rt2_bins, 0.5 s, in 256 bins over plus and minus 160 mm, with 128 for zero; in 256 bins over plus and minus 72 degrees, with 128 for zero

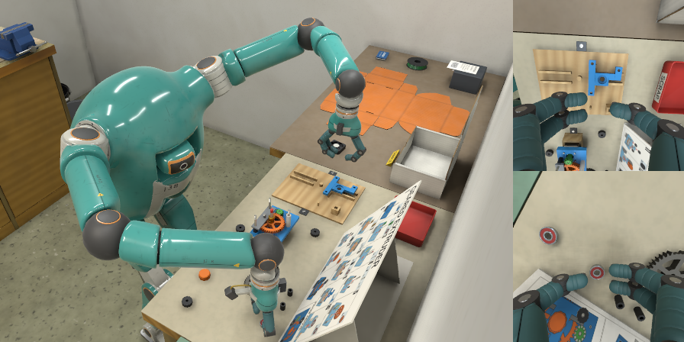R 602 -208 868, 0 0 -100, -76 65 0, 25, tips 0 -22 130, 12 20 130, -12 21 131. L 508 282 986, 2 0 -100, 99 10 1, 26, tips 0 22 130, 12 -21 131, -12 -21 131. Base. Camera 937 -683 1783, -46 62 -64, 80 61 1

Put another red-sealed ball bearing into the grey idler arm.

0 128 127 119 128 128 127 204 128 128 128 128 128 128 128 128 128 128 128 128 128 128 128 200 128 128 128 128 128 128 128 128 128 128 128 128
